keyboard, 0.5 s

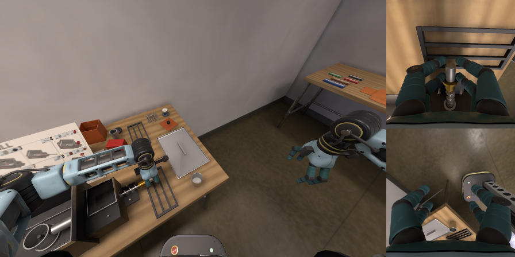R 388 451 220, -1 100 0, -12 0 -99, 74, tips 19 -45 131, 19 45 131, -19 45 131, -19 -45 131. L -197 609 246, -9 99 -5, 52 0 -86, 15, tips 18 16 131, 19 -15 131, -19 -17 132, -19 17 132. Base. Head 0 47. Camera 670, 0 73 68, 100 0 0

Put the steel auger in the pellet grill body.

R> x1 L> a55 r2 s32 ring 0 -2 0
